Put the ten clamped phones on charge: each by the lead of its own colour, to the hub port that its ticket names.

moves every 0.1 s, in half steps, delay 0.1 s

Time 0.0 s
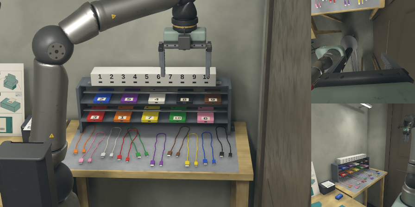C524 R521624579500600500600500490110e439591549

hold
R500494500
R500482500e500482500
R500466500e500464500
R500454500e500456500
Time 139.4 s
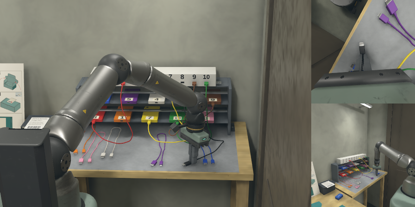C524 R531741662494600496446500584004e467635627

hold
R500492500499500501500
R499482499499500501510
R493474495491496514500
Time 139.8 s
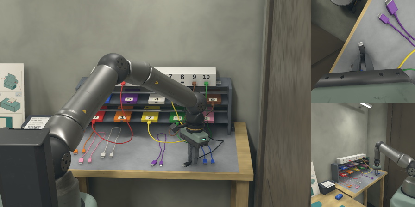C524 R531741662494600496446500584013e467635627

R485470489480490531500
R482476483474488537500e538556501
R480482483474490534500e534568505
R485492492483494523500e524550500
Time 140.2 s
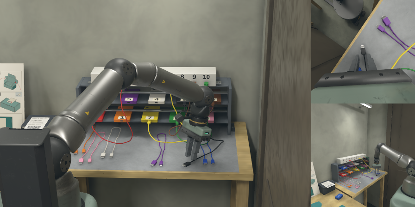C524 R529735659477596483441500581023e472640626

R496498496
hold
hold
hold
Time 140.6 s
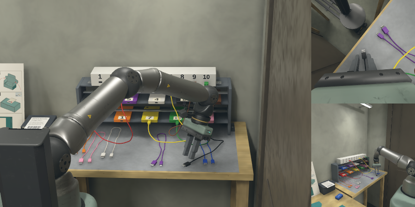C524 R527733658468591475439500579023e475646627

hold
R499516501500496500500
R498532504500494500500
R498534504
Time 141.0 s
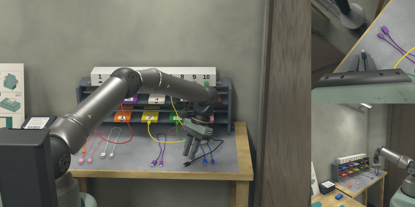C524 R527735658468591475438500579023e475647627

R500526500
R500516500
R500506500500500500477
hold
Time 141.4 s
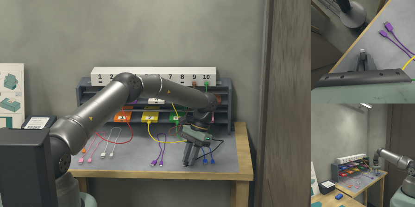C524 R526741659468591474437500578023e476651627

hold
hold
R500498500
R500490500
R501478501500498500500
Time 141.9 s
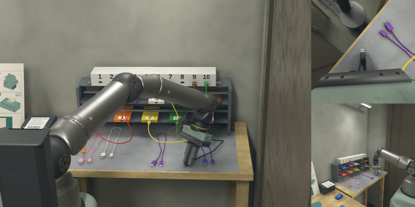C524 R526741658468591474437500578015e476651627

R500460503500492500500
R498444504500484500500
R498432510500460500500
R498424515500436500500
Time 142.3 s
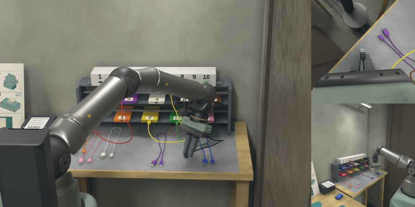C524 R526730659471591471429500571015e474646627

R496422522500418500500
R496422525500406500500
R497424527499402499500
R497426527499402499500
